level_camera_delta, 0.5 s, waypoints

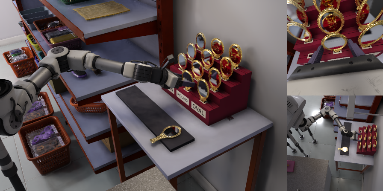R 130 612 1033, 78 46 44, 49 -1 -87, 79. Base. Camera 738, -4 55 84, 100 8 0

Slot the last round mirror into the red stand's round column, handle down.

R500502500500500500513 B500500500
